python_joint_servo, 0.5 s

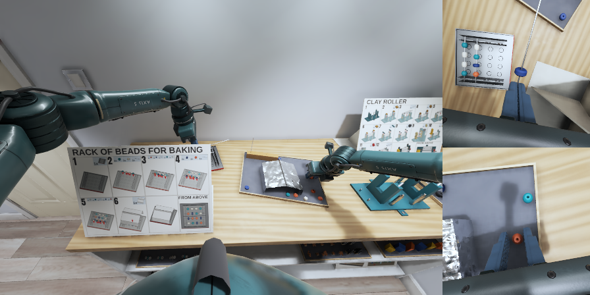R joints 87 59 -123 83 -107 36 42, 539 -415 25, 40 -4 -92, -8 -100 2, 24. L joints 95 18 -107 63 -70 70 -43, 581 73 171, 2 -20 -98, -100 -9 0, 0. Torso joints 484. Base. Camera 114 -3 570, 76 -3 -65, -4 -100 0
right.servo_j([1.512, 1.029, -2.138, 1.448, -1.871, 0.622, 0.737])
right.gripper.move(0.024)
left.servo_j([1.659, 0.309, -1.866, 1.106, -1.230, 1.216, -0.758])
left.gripper.move(0.000)
torso.move(0.484)
base.move(0.000, 0.000, 0.000)

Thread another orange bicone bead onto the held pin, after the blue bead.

right.servo_j([1.511, 1.030, -2.138, 1.446, -1.868, 0.621, 0.733])
right.gripper.move(0.014)
